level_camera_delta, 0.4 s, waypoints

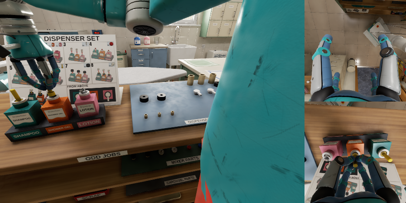R -299 137 319, 0 100 0, -85 0 52, 6, tips 0 -10 123, 10 0 124, 0 9 123, -9 0 124. L -456 -37 -141, 0 100 0, 53 0 85, 126, tips 0 73 123, 73 0 123, 0 -73 123, -73 0 123. Base. Head -58 31. Camera 286, 0 52 86, 100 0 0

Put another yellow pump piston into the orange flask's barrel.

R500510500500500500494t500506497i490500495m500491495r510500494 L500500500 B500500500
